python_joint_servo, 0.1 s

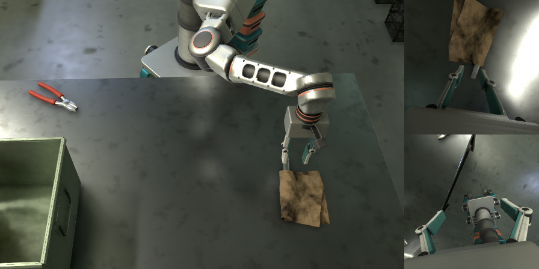R joints 116 3 -87 91 -103 115 -128, 415 56 278, 0 0 -100, 0 -100 0, 144. L joints 72 17 78 88 65 131 80, 357 764 65, 3 5 -100, 74 -68 -1, 44. Torso joints 285. Camera 1023 1063 1083, -42 -42 -81, -73 68 2
right.servo_j([2.030, 0.055, -1.512, 1.597, -1.800, 2.007, -2.238])
right.gripper.move(0.144)
left.servo_j([1.256, 0.301, 1.362, 1.533, 1.133, 2.283, 1.402])
left.gripper.move(0.044)
torso.move(0.285)

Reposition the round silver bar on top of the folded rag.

right.servo_j([2.030, 0.055, -1.512, 1.597, -1.800, 2.006, -2.237])
left.servo_j([1.266, 0.261, 1.409, 1.572, 1.075, 2.278, 1.299])
